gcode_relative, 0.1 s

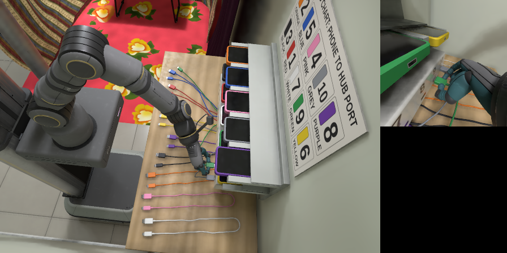R 530 -68 70, 59 -4 -81, -3 -100 3, 5, tips 14 27 90, 15 51 91, 5 38 53. Base. Camera 459 -325 832, -1 46 -89, 99 10 4

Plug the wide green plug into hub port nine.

G91 G1 X1.2 Y0.0 Z0.4 A0.0 B0.0 C0.0 S0.0
